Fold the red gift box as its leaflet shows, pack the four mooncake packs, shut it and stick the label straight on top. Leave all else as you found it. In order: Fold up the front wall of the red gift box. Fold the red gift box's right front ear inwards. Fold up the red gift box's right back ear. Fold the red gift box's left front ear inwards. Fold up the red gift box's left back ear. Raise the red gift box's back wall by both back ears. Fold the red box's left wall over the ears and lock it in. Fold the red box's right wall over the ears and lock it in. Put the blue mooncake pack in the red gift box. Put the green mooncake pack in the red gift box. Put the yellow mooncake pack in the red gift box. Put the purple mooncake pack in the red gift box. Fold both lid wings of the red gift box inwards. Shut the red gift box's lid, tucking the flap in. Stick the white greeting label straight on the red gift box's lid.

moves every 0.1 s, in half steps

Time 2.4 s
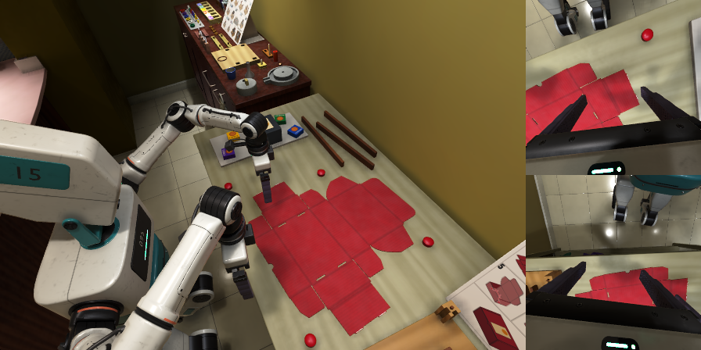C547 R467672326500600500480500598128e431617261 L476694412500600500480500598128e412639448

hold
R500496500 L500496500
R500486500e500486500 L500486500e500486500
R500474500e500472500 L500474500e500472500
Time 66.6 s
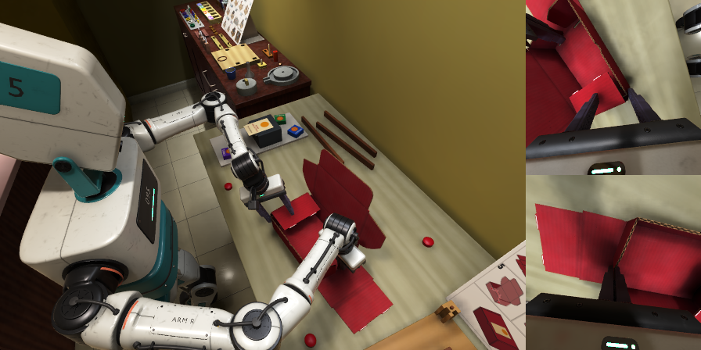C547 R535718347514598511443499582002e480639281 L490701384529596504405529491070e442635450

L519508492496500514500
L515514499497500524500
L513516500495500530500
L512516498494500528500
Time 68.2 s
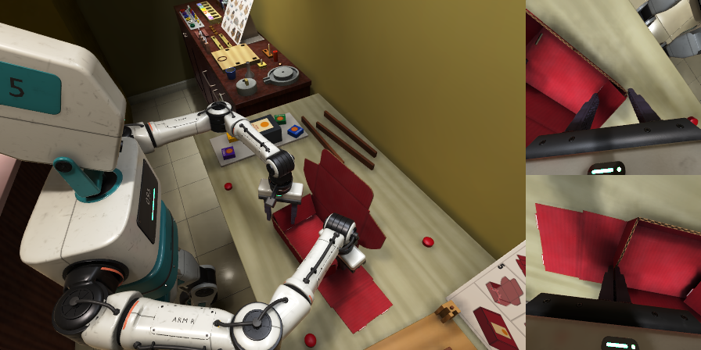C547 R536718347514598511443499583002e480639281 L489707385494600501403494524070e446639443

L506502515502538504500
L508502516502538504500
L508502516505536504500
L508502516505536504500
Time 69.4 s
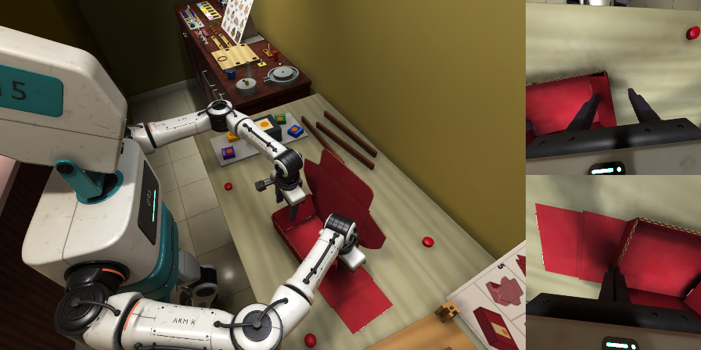C547 R536718347514598511443499582002e480640281 L494706393493599515455484588070e449636439

L518498504509536504500e510486476
L519498506511536503500e510484476
L518498504513534502500e510488476
L520496503517532502500
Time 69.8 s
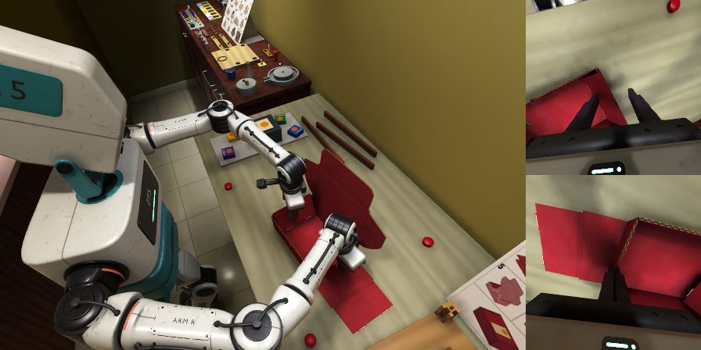C547 R536718347514598511443499583002e480640281 L497705394495597523478477595070e451633433

L519496501519532501500
L518496504521532500500
L518494504522530499500
L520494503524528499500
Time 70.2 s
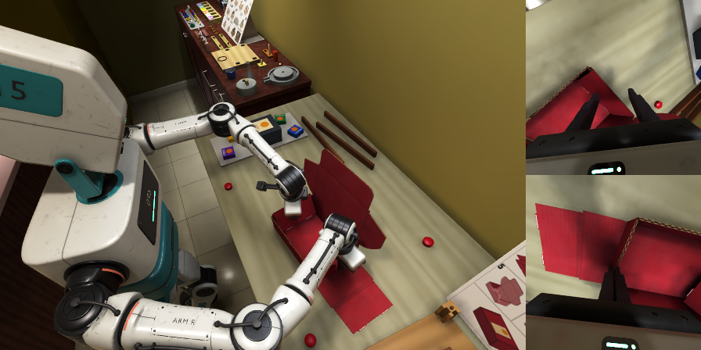C547 R536718347514598511443499583002e480640281 L500703394502593536501464593070e453631426

L519494501529526498500
L516494500529524496500
L517498498527526495500
L518504495522528495500
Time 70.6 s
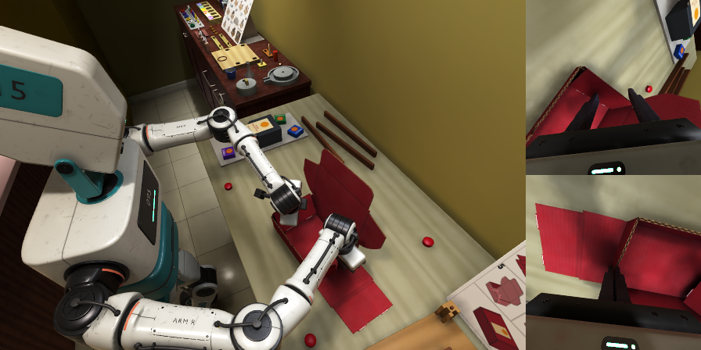C547 R536718347514598511444499583002e480640281 L504701393514583555520444580070e454629418

L514506497513518495500
hold
hold
L501516502501508502500
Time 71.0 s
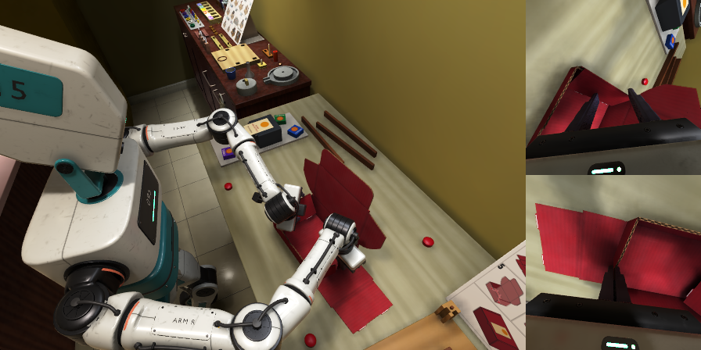C547 R536718347514598511444499583002e480640281 L505701393521579558525439575070e455629416

L499528503502516504500
L497530504499522503500
L495528507501526502500e495496532
L493538508500532504500e494498535
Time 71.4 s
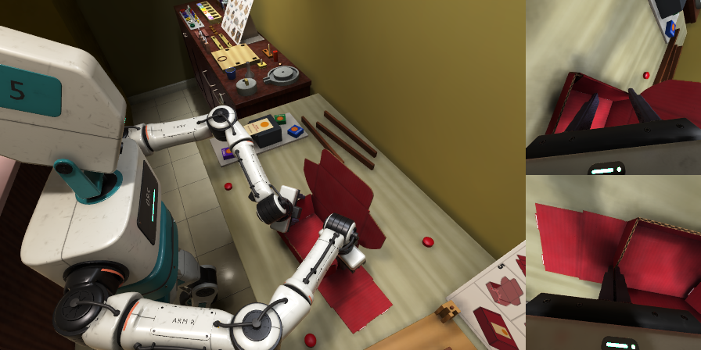C547 R536718347515598511443499583002e480640282 L505703392530578555535437570071e454628420

L491548509499534507500e494506535
L491558509501528511500e495512525
L492564511501518515500e498518513
L492552511501510520500e500516504
